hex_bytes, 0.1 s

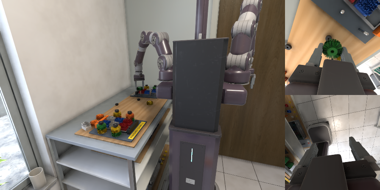R 674 303 1003, 0 100 0, 93 0 -38, 94. L -46 368 1327, 0 100 -1, 100 0 5, 54. Base. Camera 494, -2 31 95, 100 5 0

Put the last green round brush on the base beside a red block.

80080080080080080000092E80781380D7FF8D47E5800800800
